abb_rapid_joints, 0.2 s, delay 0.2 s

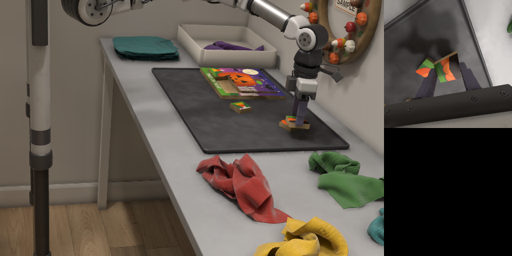R joints -21 100 105 83 79 77 -46, 797 -192 64, 1 0 -100, -24 -97 0, 47. Torso joints 590. Base. Camera 53 -1532 663, 29 87 -41, 96 -27 11
MoveAbsJ [-20.5,99.7,104.8,82.5,78.6,76.7,-45.5], vmax, fine, tool0;
g_MoveTo 47.1;
Set_torso [590.1];
Set_base [0.0,0.0,0.0];

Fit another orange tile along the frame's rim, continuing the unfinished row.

MoveAbsJ [-35.6,104.0,105.1,93.3,76.6,74.2,-68.5], vmax, fine, tool0;
g_MoveTo 37.3;
Set_base [0.1,0.0,0.0];
